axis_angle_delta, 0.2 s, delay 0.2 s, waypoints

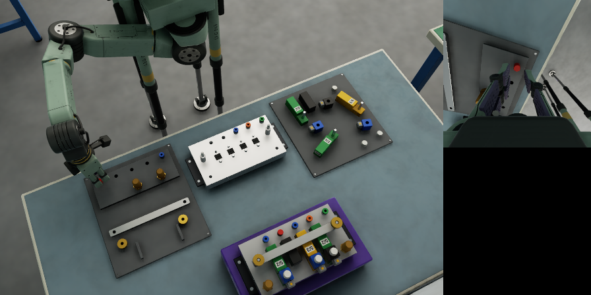R 506 -409 55, 0 1 -100, -96 -29 0, 28. Base. Camera 1079 -246 1149, -41 17 -90, 41 91 -2

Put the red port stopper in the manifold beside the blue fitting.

position: 0.1 -0.1 -0.3; rotation: -0.88 -0.10 0.47 0.8
base: 0.0 0.0 0.0
